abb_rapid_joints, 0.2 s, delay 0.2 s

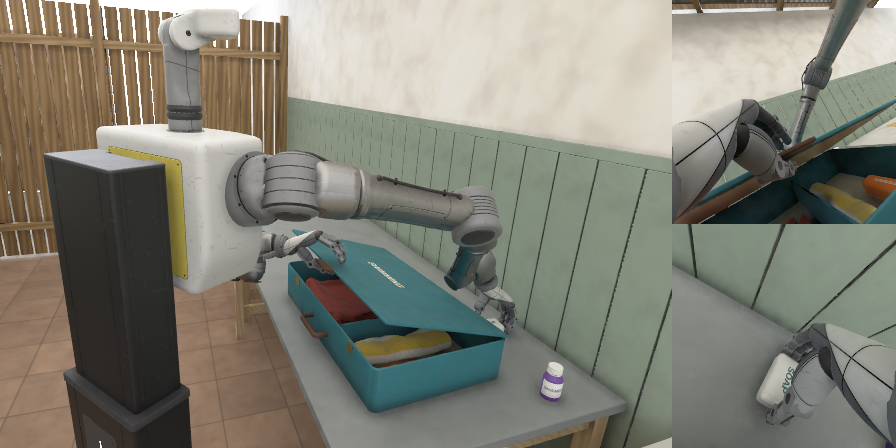R joints 67 54 -108 68 57 -40 103, 741 -469 24, -7 11 -99, 72 -68 -12, 80, tips 10 0 134, 25 97 135, 6 95 136, -12 96 132. L joints 20 30 -65 119 -35 -10 74, 413 -124 229, 23 -80 -56, -35 47 -81, 26, tips 15 -30 134, 25 -72 135, 7 -72 135, -11 -72 132. Torso joints 792. Base. Camera -488 -707 685, 80 52 -30, 56 -83 5
T_ROB_R: MoveAbsJ [66.7,53.6,-108.4,68.3,56.9,-40.0,103.1], vmax, fine, tool0;
T_ROB_R: g_MoveTo 80.4;
T_ROB_R: Set_thumb [10.3,-0.3,133.9];
T_ROB_R: Set_index [24.9,97.2,135.4];
T_ROB_R: Set_middle [6.4,95.3,135.8];
T_ROB_R: Set_ring [-11.6,95.8,131.7];
T_ROB_L: MoveAbsJ [19.9,30.5,-65.5,119.2,-35.4,-10.1,74.4], vmax, fine, tool0;
T_ROB_L: g_MoveTo 25.9;
T_ROB_L: Set_thumb [15.1,-29.9,134.5];
T_ROB_L: Set_index [24.8,-72.0,135.2];
T_ROB_L: Set_middle [6.7,-71.9,135.0];
T_ROB_L: Set_ring [-11.3,-72.3,131.6];
Set_torso [792.0];
Set_base [0.0,0.0,0.0];

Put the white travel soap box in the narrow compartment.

T_ROB_R: MoveAbsJ [66.7,53.6,-108.4,68.3,57.0,-40.0,103.1], vmax, fine, tool0;
T_ROB_R: g_MoveTo 60.9;
T_ROB_R: Set_thumb [11.4,21.8,133.8];
T_ROB_R: Set_index [23.9,83.7,135.3];
T_ROB_R: Set_middle [6.5,89.2,135.0];
T_ROB_R: Set_ring [-11.6,92.1,131.7];
T_ROB_L: MoveAbsJ [20.3,30.6,-65.7,119.3,-35.2,-10.4,74.5], vmax, fine, tool0;
T_ROB_L: g_MoveTo 25.1;
T_ROB_L: Set_thumb [15.2,-31.2,134.4];
T_ROB_L: Set_index [24.8,-71.6,135.6];
T_ROB_L: Set_middle [6.6,-71.6,135.4];
T_ROB_L: Set_ring [-11.3,-72.1,131.5];
Set_base [0.0,0.1,0.0];
